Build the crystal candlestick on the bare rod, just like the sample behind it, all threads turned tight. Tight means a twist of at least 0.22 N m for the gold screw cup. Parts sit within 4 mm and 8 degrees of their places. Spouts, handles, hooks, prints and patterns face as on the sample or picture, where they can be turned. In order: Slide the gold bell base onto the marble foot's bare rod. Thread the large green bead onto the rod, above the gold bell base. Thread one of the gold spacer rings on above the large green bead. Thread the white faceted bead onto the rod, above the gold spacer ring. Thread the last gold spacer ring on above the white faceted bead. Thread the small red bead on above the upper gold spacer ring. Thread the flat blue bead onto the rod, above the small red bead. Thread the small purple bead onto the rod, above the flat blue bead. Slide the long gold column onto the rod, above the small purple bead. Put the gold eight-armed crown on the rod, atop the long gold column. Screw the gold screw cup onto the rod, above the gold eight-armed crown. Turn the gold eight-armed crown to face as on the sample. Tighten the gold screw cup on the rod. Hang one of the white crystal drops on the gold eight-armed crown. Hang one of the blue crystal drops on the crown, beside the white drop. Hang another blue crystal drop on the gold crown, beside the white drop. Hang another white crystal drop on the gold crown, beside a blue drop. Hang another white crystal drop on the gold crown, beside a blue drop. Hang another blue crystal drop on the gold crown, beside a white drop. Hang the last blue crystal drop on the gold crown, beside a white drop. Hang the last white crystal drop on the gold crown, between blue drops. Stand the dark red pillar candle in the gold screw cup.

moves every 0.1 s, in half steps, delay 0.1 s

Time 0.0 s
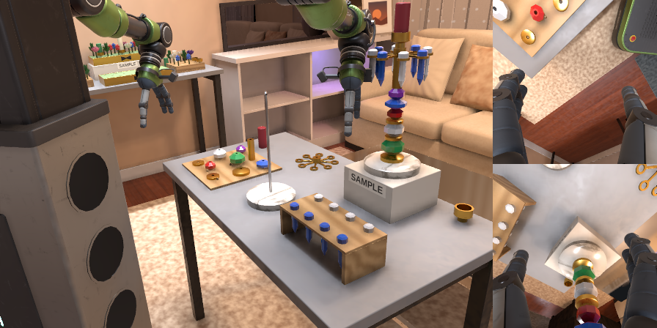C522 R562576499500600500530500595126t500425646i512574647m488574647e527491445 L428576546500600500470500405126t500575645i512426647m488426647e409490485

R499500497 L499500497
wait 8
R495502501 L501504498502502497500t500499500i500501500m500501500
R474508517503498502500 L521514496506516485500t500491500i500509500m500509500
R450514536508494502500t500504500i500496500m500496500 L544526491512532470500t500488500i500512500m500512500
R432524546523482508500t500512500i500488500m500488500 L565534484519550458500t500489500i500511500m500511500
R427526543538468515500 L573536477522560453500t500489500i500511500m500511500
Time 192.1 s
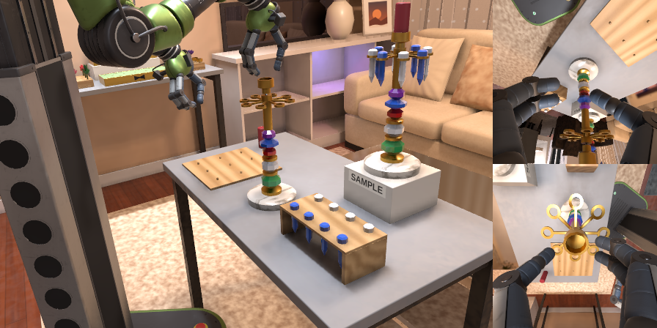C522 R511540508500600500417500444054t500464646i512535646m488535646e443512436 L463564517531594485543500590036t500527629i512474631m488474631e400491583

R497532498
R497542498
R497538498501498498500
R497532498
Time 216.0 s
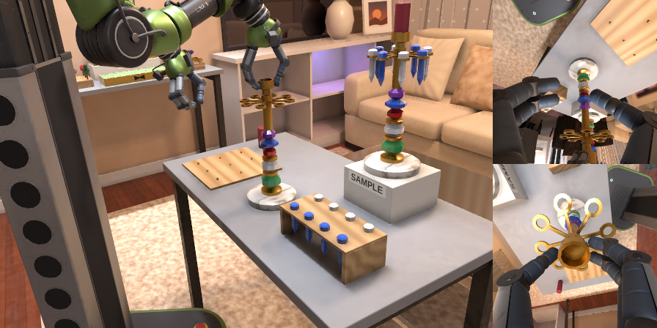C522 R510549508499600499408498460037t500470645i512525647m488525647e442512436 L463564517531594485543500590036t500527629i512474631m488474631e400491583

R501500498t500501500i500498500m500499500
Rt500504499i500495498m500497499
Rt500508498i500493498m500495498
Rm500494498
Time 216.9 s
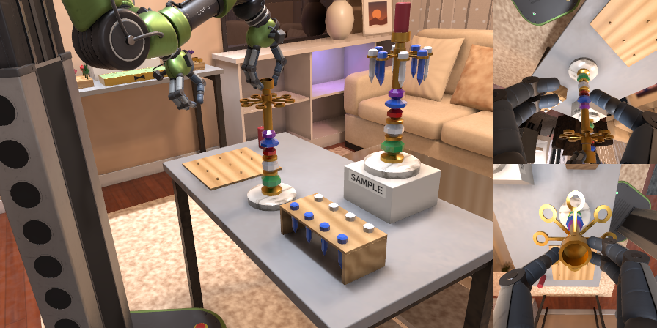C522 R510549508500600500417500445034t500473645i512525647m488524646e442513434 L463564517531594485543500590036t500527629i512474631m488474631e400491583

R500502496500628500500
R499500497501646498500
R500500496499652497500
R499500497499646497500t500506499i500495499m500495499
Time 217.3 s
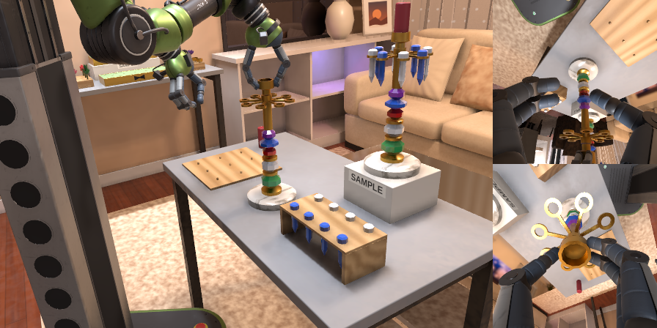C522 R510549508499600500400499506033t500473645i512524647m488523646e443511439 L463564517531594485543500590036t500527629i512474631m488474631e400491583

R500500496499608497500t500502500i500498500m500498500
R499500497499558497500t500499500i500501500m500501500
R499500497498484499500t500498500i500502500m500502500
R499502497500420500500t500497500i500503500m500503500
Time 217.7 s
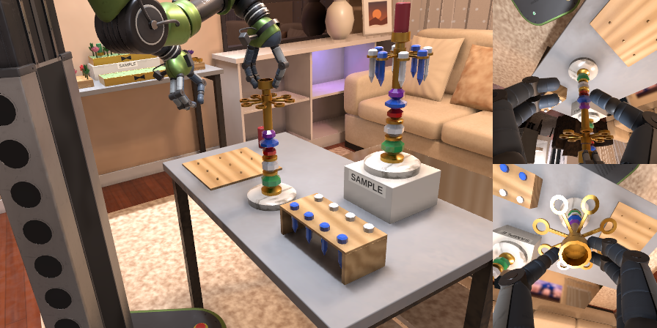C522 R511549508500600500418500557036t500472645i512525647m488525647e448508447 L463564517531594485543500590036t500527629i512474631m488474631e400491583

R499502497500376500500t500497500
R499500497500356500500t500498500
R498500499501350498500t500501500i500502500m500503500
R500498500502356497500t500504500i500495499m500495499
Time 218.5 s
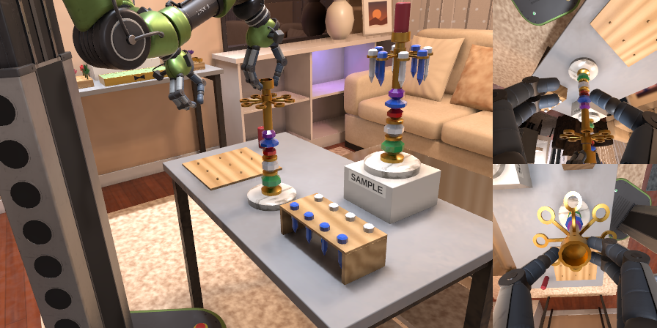C522 R510549508500600499415499448037t500471646i512525647m488524647e442513434 L463564517531594485543500590036t500527629i512474631m488474631e400491583

R499502497501624498500t500508498i500495498m500495498
R500502500501644498500t500509498i500494499m500494498
R501500498501652498500t500509498i500494499m500494499
R501500498499646497500t500507498i500496499m500496499
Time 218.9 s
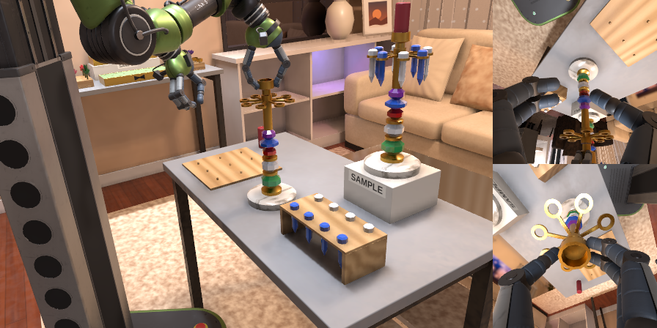C522 R510549508499600500400499506034t500472645i512524646m488524646e443511439 L463564517531594485543500590036t500527629i512474631m488474631e400491583

R499500497499610497500t500502500i500498500m500499500
R499500497498558496500t500498500i500501500m500501500
R499500497498484499500t500497500i500502500m500502500
R499500497498420499500t500497500i500502500m500502500
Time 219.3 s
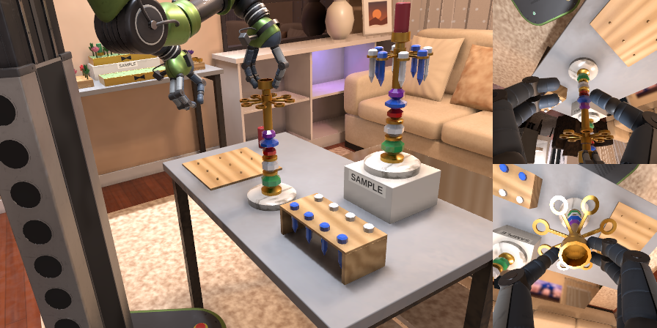C522 R510549508500600500418500557036t500471645i512525647m488525647e448508447 L463564517531594485543500590036t500527629i512474631m488474631e400491583

R499502497500376500500
R499500497500356500500t500501500i500502500m500502500
R498500499501350498500t500501500m500502500
R500500500502358497500t500504500i500496500m500496500
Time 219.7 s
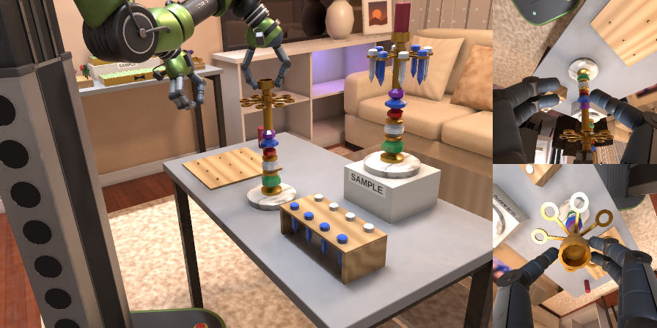C522 R510549508498600500400498498040t500470645i512527647m488527647e444511440 L463564517531594485543500590036t500527629i512474631m488474631e400491583

R500500500502394497500t500504500
R501500498502444497500t500499500i500495500m500495500
R501500498501516498500t500501500i500499500m500499500
R499500497500580500500t500504499i500496499m500498499
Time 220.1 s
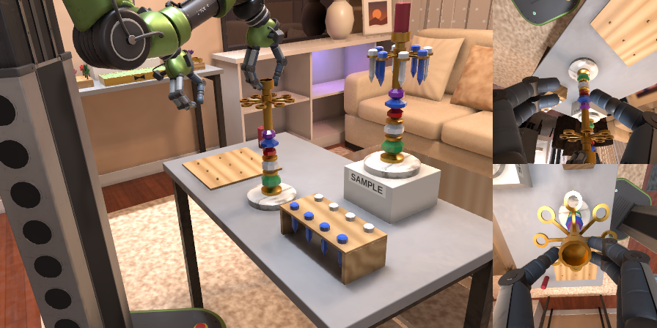C522 R510549508500600500415500447036t500471645i512525647m488524647e442513434 L463564517531594485543500590036t500527629i512474631m488474631e400491583

R499502497500624500500t500508498i500494498m500495498
R501502498501644498500t500509498i500494498m500494498
R501500498499652497500t500509498i500494499m500494499
R501500498499646497500t500507499i500496499m500496499
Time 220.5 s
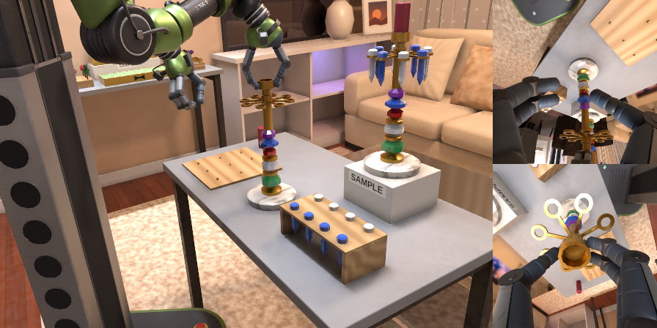C522 R510550508498600500400498506034t500472645i512524646m488524646e443511439 L463564517531594485543500590036t500527629i512474631m488474631e400491583

R499498497499608497500t500502500i500498500m500498500
R499500497499558497500t500499500i500501500m500501500
R499500497499484497500t500497500i500502500m500502500
R499500497498420499500t500497500i500502500m500502500
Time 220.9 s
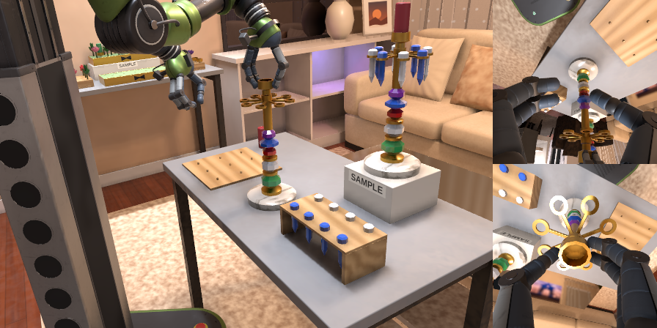C522 R510549508500600500418500557036t500472645i512525647m488525647e448508447 L463564517531594485543500590036t500527629i512474631m488474631e400491583

R498500499500376500500
R499500497500356500500t500501500
R498500499501350498500t500501500
R500500500502356497500t500504500i500495500m500496500
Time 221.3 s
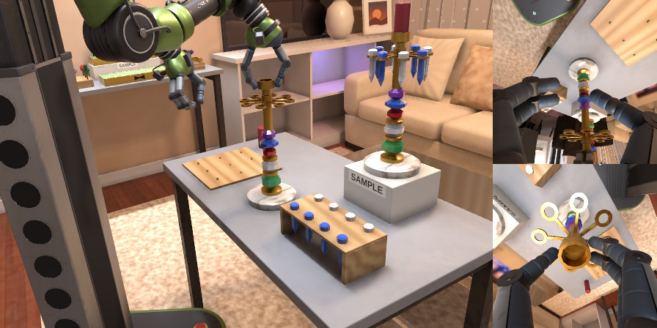C522 R510549508498600499400498498039t500470645i512527647m488526647e444511440 L463564517531594485543500590036t500527629i512474631m488474631e400491583

R502500501503394495500t500500501m500495500
R503500499502436497500t500501500i500499500m500499500
Rt500503499i500498499m500499499
Rt500507498i500495498m500496499
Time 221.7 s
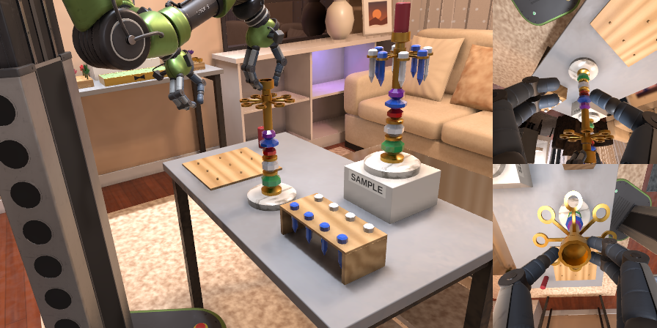C522 R510549508500600499416500446037t500471646i512526647m488524647e442513434 L463564517531594485543500590036t500527629i512474631m488474631e400491583

Ri500494498
Rt500504499m500496499
Rt500504499m500495499
Rt500505498i500494498m500494498
R499500497502508501500t500506498i500493498
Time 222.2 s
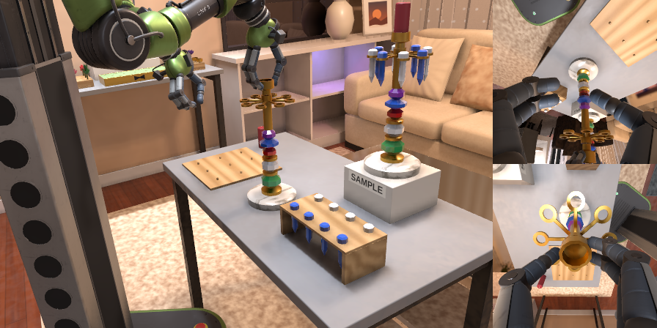C522 R510549508500600500418500443034t500473645i512525647m488524647e442513434 L463564517531594485543500590036t500527629i512474631m488474631e400491583

R499502497500546500500
R499500497500592500500
R499500497500628500500t500504499i500495499m500496499
R499500497501646498500t500503499i500497499m500497499
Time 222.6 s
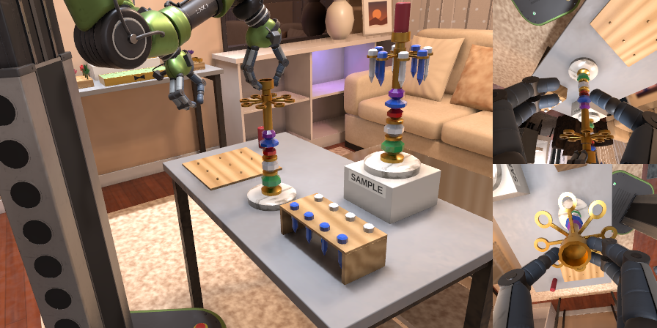C522 R510549508499600500405499468034t500473644i512524646m488524646e442512435 L463564517531594485543500590036t500527629i512474631m488474631e400491583

R499500497499650497500
R499500497499644497500t500503500i500498500m500498500
R501500498499608497500t500501500i500499500m500499500
R499500497499558497500t500499500i500501500m500501500
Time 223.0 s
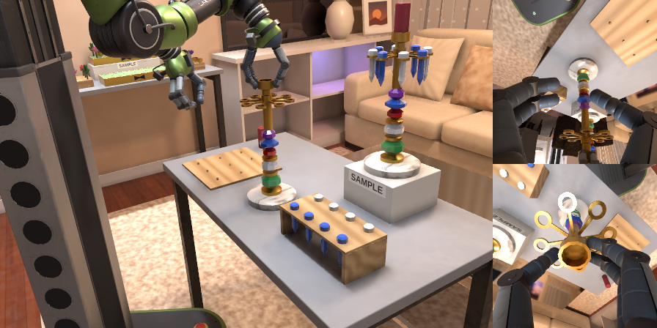C522 R510550508499600501410499544035t500472645i512524646m488524646e446509444 L463564517531594485543500590036t500527629i512474631m488474631e400491583

R499500497498484499500t500498500i500502500m500502500
R499500497500420500500t500498500i500502500
R499500497500376500500
R499500497501356498500t500500499
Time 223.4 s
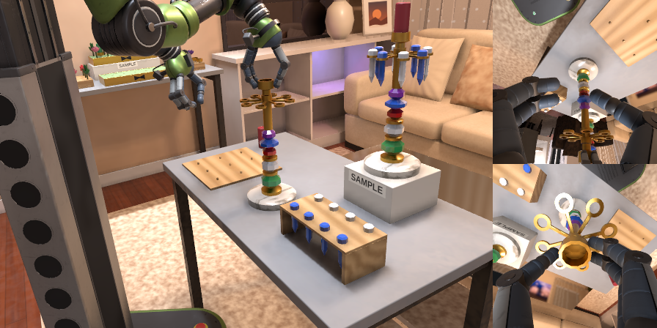C522 R510550508499600500407499537039t500470645i512526646m488526646e447509445 L463564517531594485543500590036t500527629i512474631m488474631e400491583

R498500499501350498500t500501500i500501500m500501500
R500500500502356497500t500503501i500496500m500496500
R500500500502394497500t500498501i500495500
R502500501502444497500
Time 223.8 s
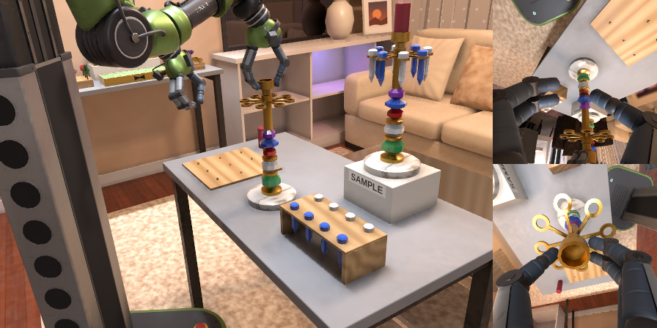C522 R510549508499600499408498460037t500471645i512526647m488525646e442512436 L463564517531594485543500590036t500527629i512474631m488474631e400491583

R501500498502518497500t500501500i500499500m500499500
R502500497501580498500t500506499i500497499m500498499
R500502496500624500500t500510498i500494498m500495498
R501500498501644498500m500494498
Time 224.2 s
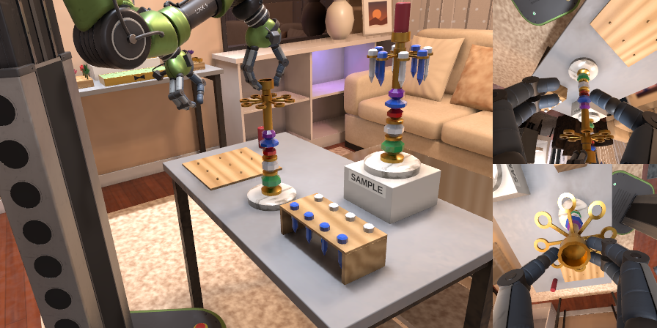C522 R510549508499600500405499467035t500471645i512524647m488524646e442512435 L463564517531594485543500590036t500527629i512474631m488474631e400491583

R501500498499652497500t500509498i500494498m500493498
R501500498499646497500t500506499i500495499m500495499
R501498498499608497500t500502500i500499500m500498500
R501498498499558497500t500499500i500501500m500501500
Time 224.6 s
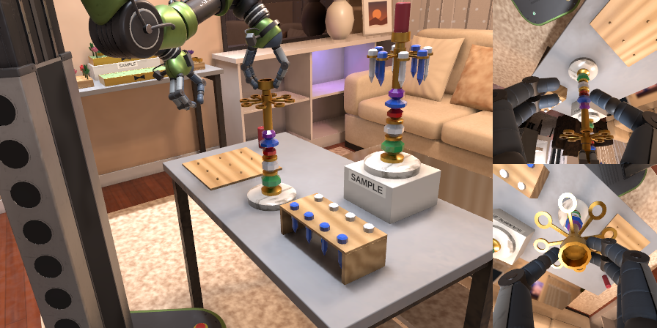C522 R510550508499600501410499544034t500472645i512524646m488524646e446509444 L463564517531594485543500590036t500527629i512474631m488474631e400491583

R501500498499484497500t500497500i500502500m500502500
R499500497500420500500t500497500i500502500m500502500
R498502499500376500500
R499502497500356500500t500501500
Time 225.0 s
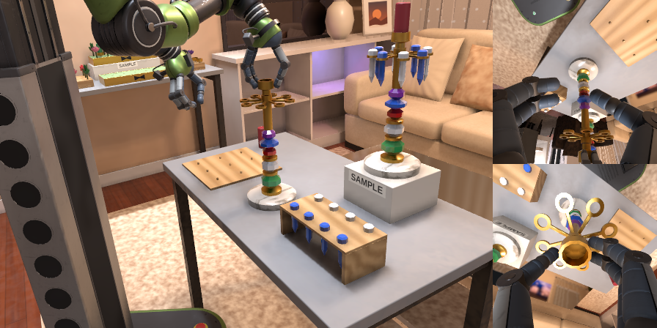C522 R510549508499600500407499536039t500470645i512526647m488526646e447509445 L463564517531594485543500590036t500527629i512474631m488474631e400491583

R498500499501350498500t500501500
R498500499502358497500t500503500i500496500m500496500
R500498500502394497500t500504500i500495500m500495500
R501500498502444497500t500499500i500495500
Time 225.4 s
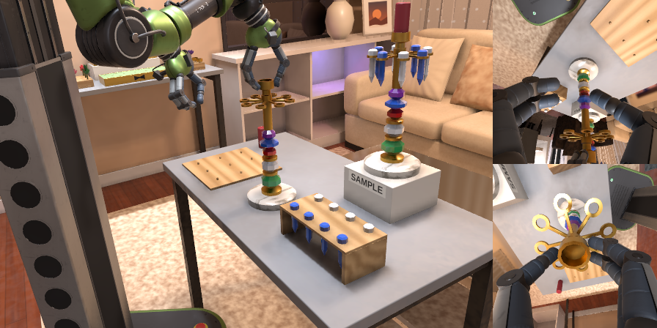C522 R510550508499600499408498460037t500471645i512525647m488525646e442512436 L463564517531594485543500590036t500527629i512474631m488474631e400491583

R501500498501516498500t500502499i500498499m500499499
R502502497501580498500t500505499i500496498m500497499
R501502498501624498500t500508498i500494498m500495498
R501500498501644498500
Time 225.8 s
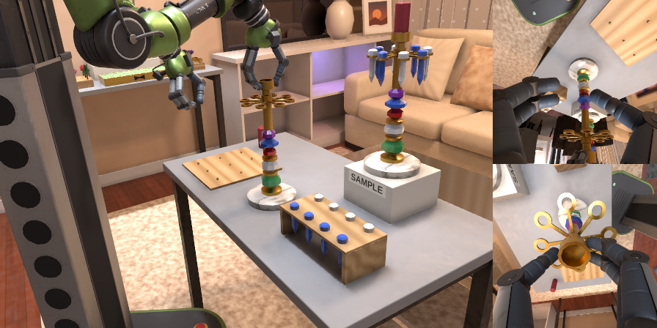C522 R510550508499600500405499468035t500472645i512524646m488524646e442512435 L463564517531594485543500590036t500527629i512474631m488474631e400491583

R501500498499652497500t500508498i500494498m500493498
R501500498499646497500t500506499i500495499m500495499
R501498498499608497500t500502500i500498500m500498500
R499498497499558497500t500499500i500501500m500501500
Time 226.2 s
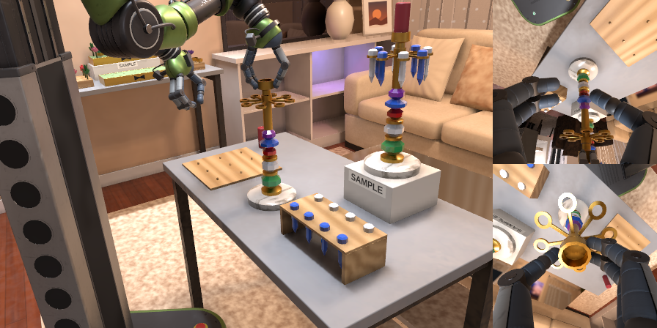C522 R510550508499600500410499544034t500472645i512524646m488524646e446509444 L463564517531594485543500590036t500527629i512474631m488474631e400491583

R499500497499484497500t500497500i500502500m500502500
R499500497500420500500i500502500m500502500
R498502499500376500500
R499500497500356500500t500501500
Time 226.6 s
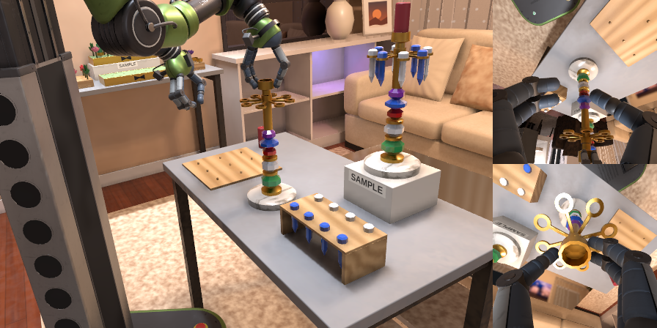C522 R510550508499600500407499537039t500470645i512526647m488526646e447509445 L463564517531594485543500590036t500527629i512474631m488474631e400491583

R498500499501350498500
R500500500502356497500t500503501i500496500m500496500
R502500501502394497500t500499501i500495500m500495500
R503500499502436497500i500498500m500499500
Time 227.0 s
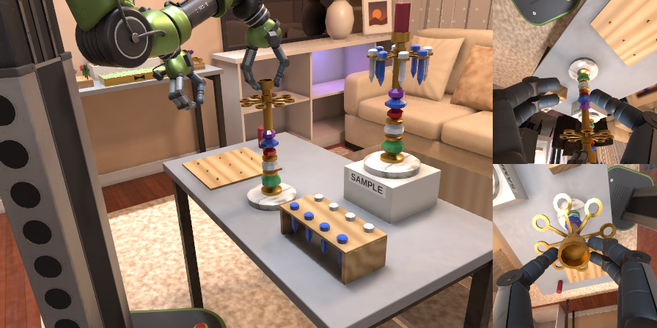C522 R510550508499600499408498460037t500471645i512525647m488525647e442512436 L463564517531594485543500590036t500527629i512474631m488474631e400491583

Rt500502499i500498499m500499499
Rt500506498i500495498m500497498
Rt500509498i500493498m500494498
hold
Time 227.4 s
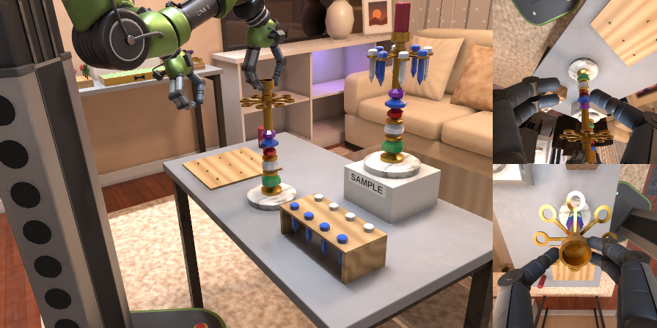C522 R510549508500600500418500443035t500473645i512525647m488524646e442513434 L463564517531594485543500590036t500527629i512474631m488474631e400491583

R499500497i500492498m500493499
hold
R499500497500508500500
R499500497500546500500
R499502497500592500500
